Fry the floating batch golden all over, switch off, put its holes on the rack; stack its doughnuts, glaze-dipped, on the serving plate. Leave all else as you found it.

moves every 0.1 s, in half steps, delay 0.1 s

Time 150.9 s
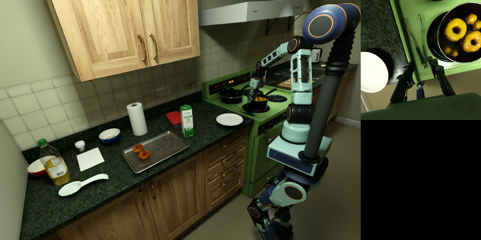C527 R635643595488598517583500556046e658535506

hold
hold
hold
hold
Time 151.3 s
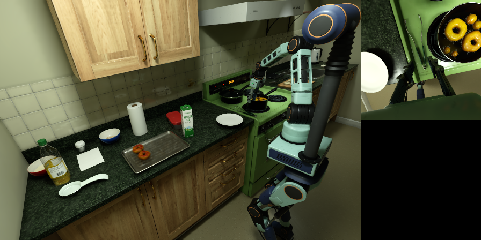C527 R635643595488598517583500556046e658535506

hold
hold
hold
hold
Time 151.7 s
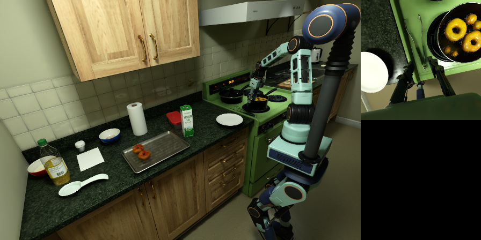C527 R635643595488598517583500556046e658535506

hold
hold
hold
hold
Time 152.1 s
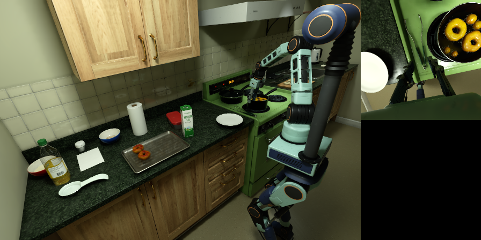C527 R635643595488598517583500556046e658535506

hold
hold
hold
hold
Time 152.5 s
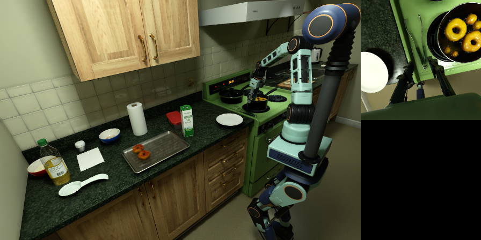C527 R635643595488598517583500556046e658535506

hold
hold
hold
hold
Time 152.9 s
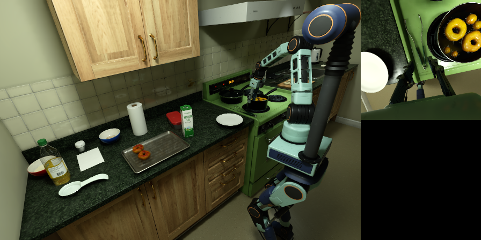C527 R635643595488598517583500556046e658535506

hold
hold
hold
hold
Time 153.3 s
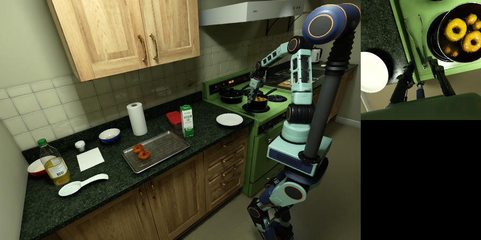C527 R635643595488598517583500556046e658535506

hold
hold
hold
hold
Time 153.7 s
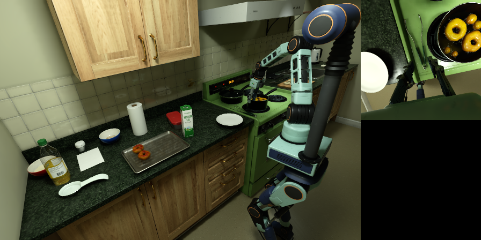C527 R635643595488598517583500556046e658535506

hold
hold
hold
hold
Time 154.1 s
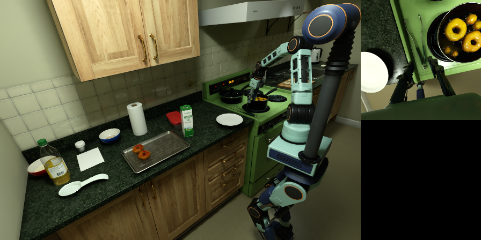C527 R635643595488598517583500556046e658535506

hold
hold
hold
hold
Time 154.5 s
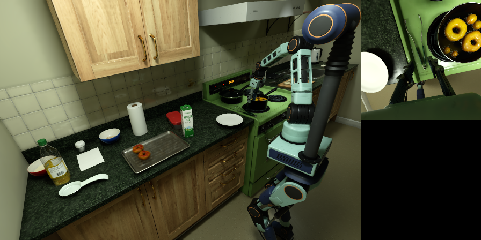C527 R635643595488598517583500556046e658535506

hold
hold
hold
hold
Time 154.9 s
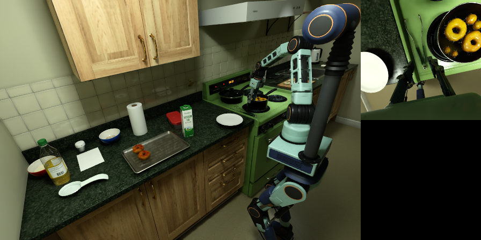C527 R635643595488598517583500556046e658535506

hold
hold
hold
hold
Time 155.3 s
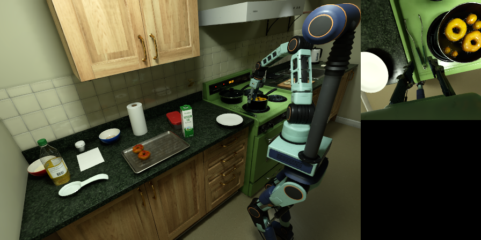C527 R635643595488598517583500556046e658535506

hold
hold
hold
hold
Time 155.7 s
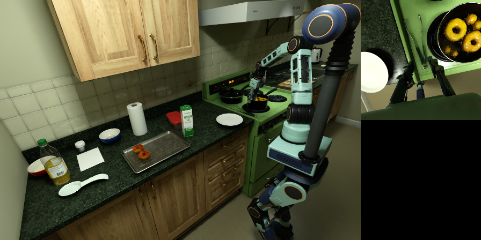C527 R635643595488598517583500556046e658535506

hold
hold
hold
hold
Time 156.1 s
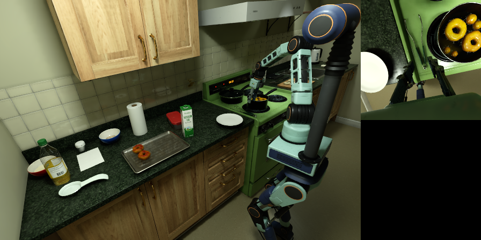C527 R635643595488598517583500556046e658535506

hold
hold
hold
hold
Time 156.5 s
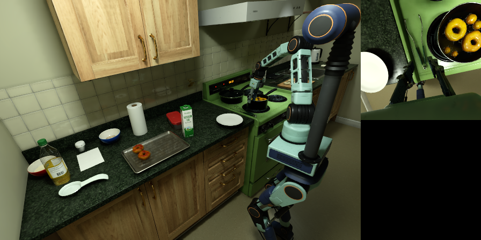C527 R635643595488598517583500556046e658535506

hold
hold
hold
hold
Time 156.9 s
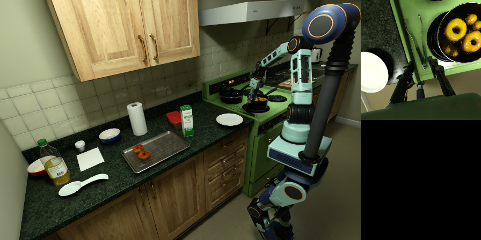C527 R635643595488598517583500556046e658535506

hold
hold
hold
hold
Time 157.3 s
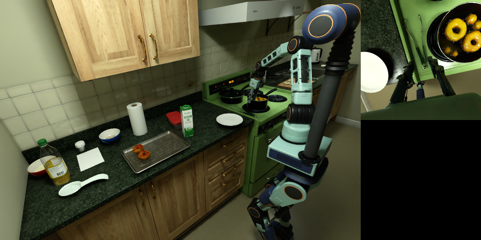C527 R635643595488598517583500556046e658535506

hold
hold
hold
hold
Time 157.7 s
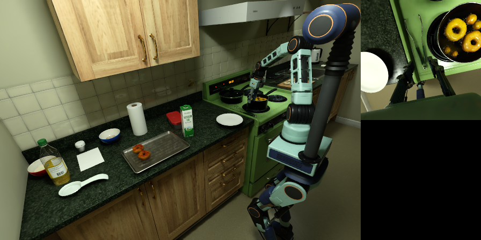C527 R635643595488598517583500556046e658535506

hold
hold
hold
hold
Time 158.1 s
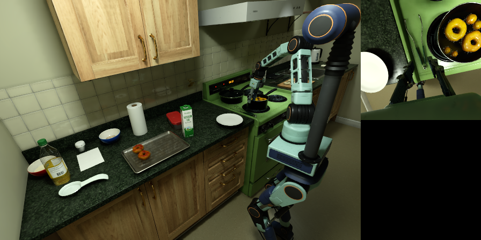C527 R635643595488598517583500556046e658535506

hold
hold
hold
hold
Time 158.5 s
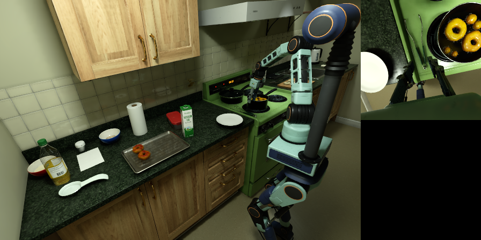C527 R635643595488598517583500556046e658535506

hold
hold
hold
hold
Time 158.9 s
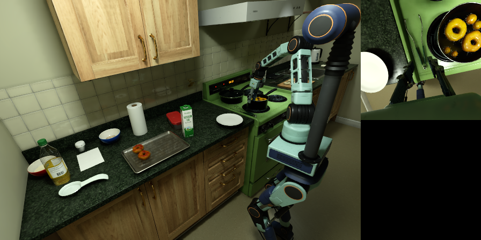C527 R635643595488598517583500556046e658535506

hold
hold
hold
hold
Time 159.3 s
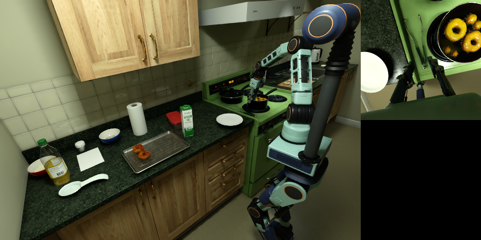C527 R635643595488598517583500556046e658535506

hold
hold
hold
hold
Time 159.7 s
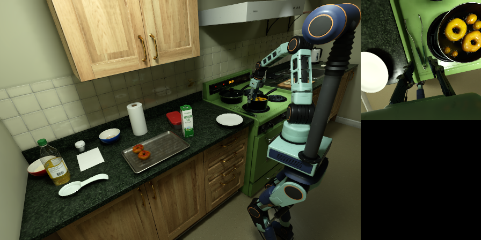C527 R635643595488598517583500556046e658535506

hold
hold
hold
hold
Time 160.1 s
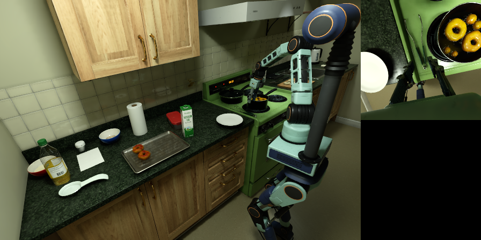C527 R635643595488598517583500556046e658535506

hold
hold
hold
hold
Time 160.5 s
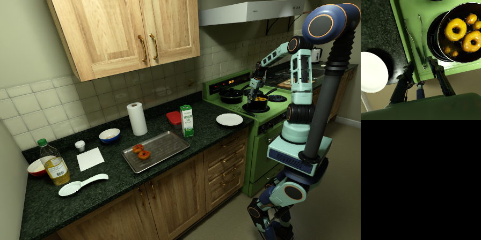C527 R635643595488598517583500556046e658535506

hold
hold
hold
hold
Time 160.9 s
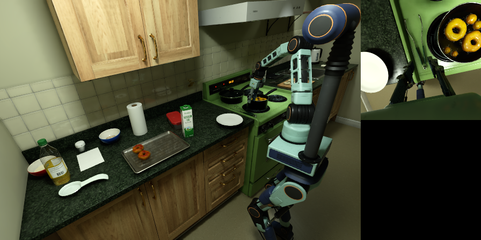C527 R635643595488598517583500556046e658535506

hold
hold
hold
hold
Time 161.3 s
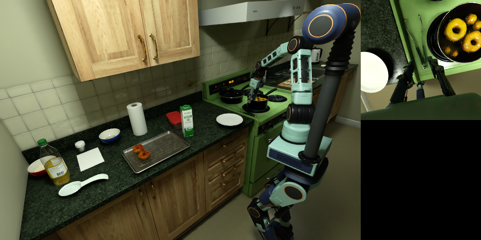C527 R635643595488598517583500556046e658535506

hold
hold
hold
hold
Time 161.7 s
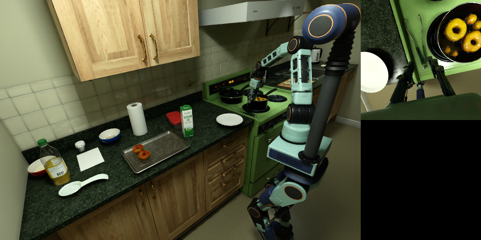C527 R635643595488598517583500556046e658535506

hold
hold
hold
hold
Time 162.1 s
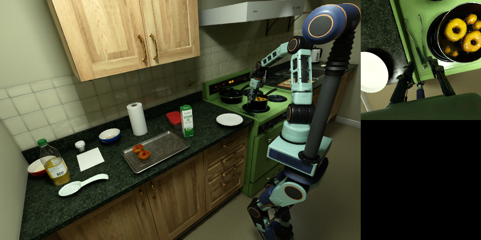C527 R635643595488598517583500556046e658535506

hold
hold
hold
hold
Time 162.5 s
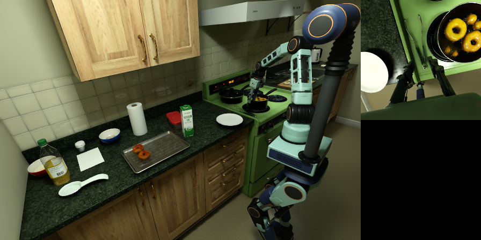C527 R635643595488598517583500556046e658535506

hold
hold
hold
hold
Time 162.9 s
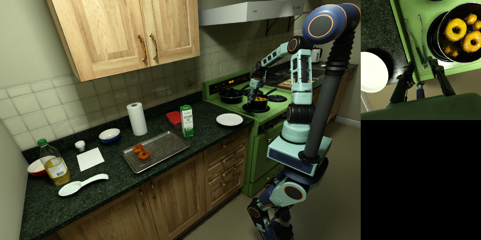C527 R635643595488598517583500556046e658535506

hold
hold
hold
hold
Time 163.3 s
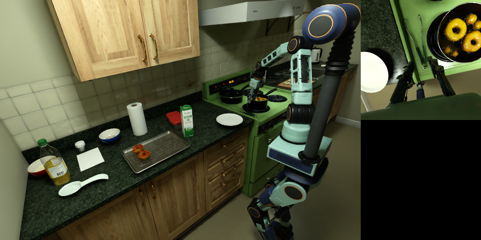C527 R635643595488598517583500556046e658535506

hold
hold
hold
hold
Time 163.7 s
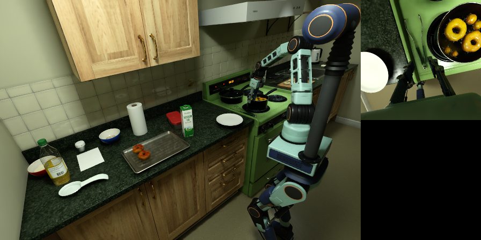C527 R635643595488598517583500556046e658535506

hold
hold
hold
hold
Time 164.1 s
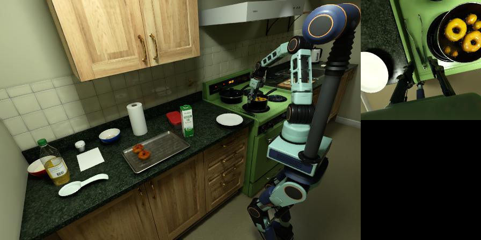C527 R635643595488598517583500556046e658535506

hold
hold
hold
hold
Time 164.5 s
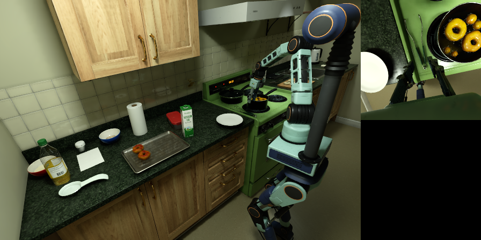C527 R635643595488598517583500556046e658535506

hold
hold
hold
hold
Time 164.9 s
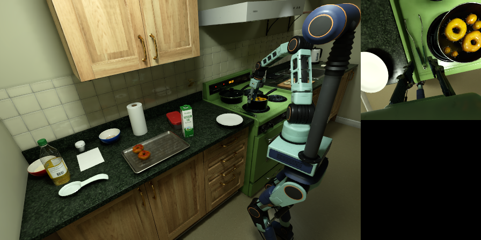C527 R635643595488598517583500556046e658535506

hold
hold
hold
hold
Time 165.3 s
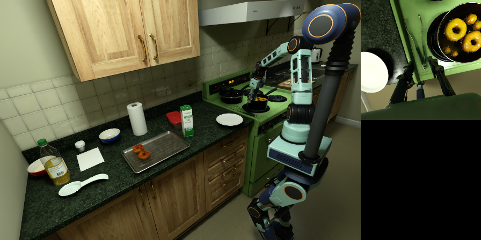C527 R635643595488598517583500556046e658535506

hold
hold
hold
hold
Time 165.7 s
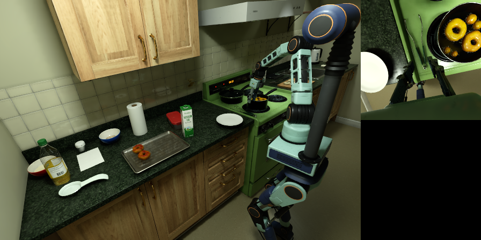C527 R635643595488598517583500556046e658535506

hold
hold
hold
hold
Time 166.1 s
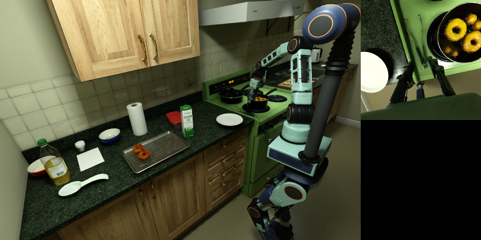C527 R635643595488598517583500556046e658535506

hold
hold
hold
hold
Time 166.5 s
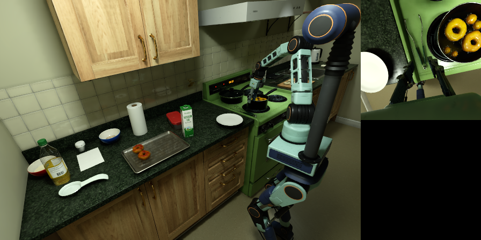C527 R635643595488598517583500556046e658535506

hold
hold
hold
hold
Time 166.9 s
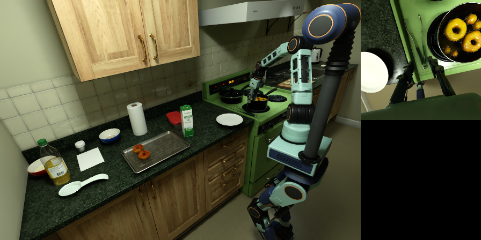C527 R635643595488598517583500556046e658535506

hold
hold
hold
hold
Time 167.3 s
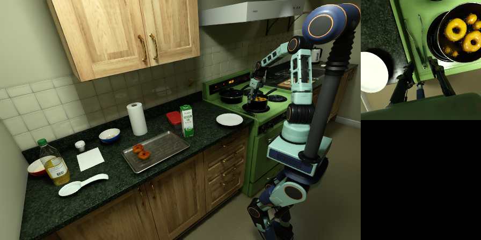C527 R635643595488598517583500556046e658535506

hold
hold
hold
hold
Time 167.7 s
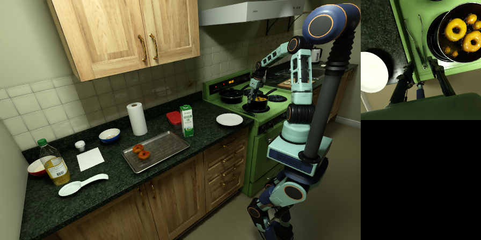C527 R635643595488598517583500556046e658535506

hold
hold
hold
hold
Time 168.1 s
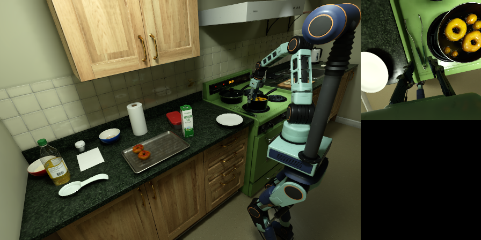C527 R635643595488598517583500556046e658535506

hold
hold
hold
hold
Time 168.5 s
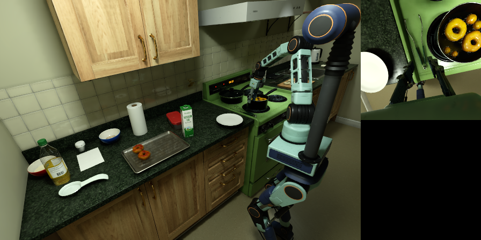C527 R635643595488598517583500556046e658535506

hold
hold
hold
hold
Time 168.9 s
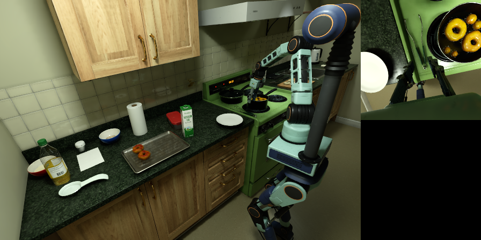C527 R635643595488598517583500556046e658535506

hold
hold
hold
hold
